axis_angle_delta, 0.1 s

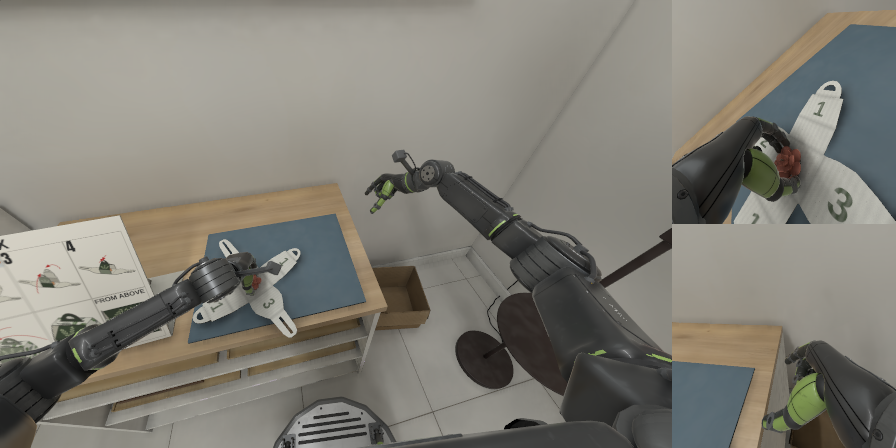R 658 -178 111, -5 62 -78, 99 -4 -9, 58, tips 15 -3 124, 15 96 126, 6 44 74, -10 40 66, -21 39 60. L 456 187 23, 3 1 -100, -99 -13 -3, 44, tips 15 -16 124, 24 -76 125, 6 -74 125, -10 -41 61, -22 -41 55. Base. Camera 104 -9 586, 69 -7 -72, -10 -99 0

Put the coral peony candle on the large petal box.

right position: 0.0 0.0 0.0; gripper: 5.8; thumb: 0.0 0.0 0.0; index: 0.0 0.0 0.0; middle: 0.0 0.0 0.0; ring: 0.0 0.0 0.0; little: 0.0 0.0 0.0
left position: 0.1 -0.2 -0.1; gripper: 2.9; thumb: 0.1 -0.4 -0.1; index: 0.0 0.3 0.0; middle: 0.0 0.1 0.0; ring: 0.0 0.0 0.0; little: 0.0 0.1 0.0
base: 0.0 0.0 0.0
